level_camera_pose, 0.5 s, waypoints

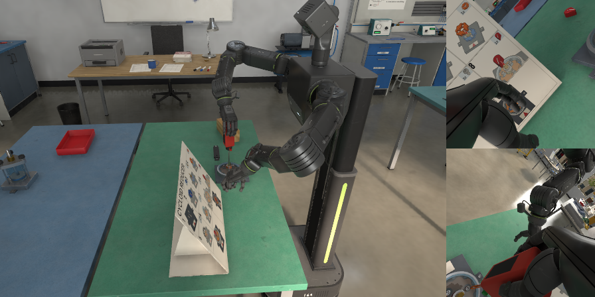R 33 610 1157, -5 100 -3, 37 0 -93, 36, tips 16 10 105, 18 58 106, 3 58 105, -10 57 100, -23 54 92. L 45 765 963, 0 100 0, 99 0 -11, 42, tips 12 -12 104, 20 -67 105, 5 -67 105, -8 -34 55, -18 -33 50. Base. Camera 854, 0 51 86, 100 0 0
R508652539495600497537500407036t500500500i500500500m500500500r500500500l500500500 L511691491500600500599500489042t500500500i500500500m500500500r500500500l500500500 B500500500

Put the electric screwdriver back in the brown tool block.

R500642562495600499508499400021t497535491i499481494m500491497r500495498 Lr500500499
